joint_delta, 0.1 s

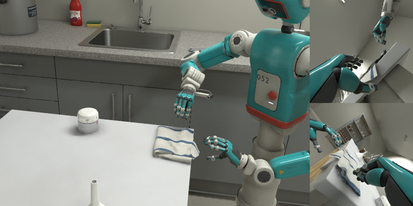R joints 25 57 -38 129 -152 33 -154, 356 -88 964, 48 29 -83, 63 55 55, 0, tips 10 35 80, 17 31 82, 3 28 79, -8 32 80, -18 33 72. L joints 21 33 -52 83 23 45 13, 361 30 912, 65 -72 -23, -15 16 -97, 50, tips 10 -1 82, 14 -61 83, 3 -60 83, -9 -61 80, -18 -60 72. Torso joints 380. Camera 996 592 1452, -55 -71 -43, -80 60 4

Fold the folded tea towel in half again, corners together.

Rt498498501i500500498m499504502l500500500 L516481495480497496503500t499500500i500500500m500500500r500500500l500499499
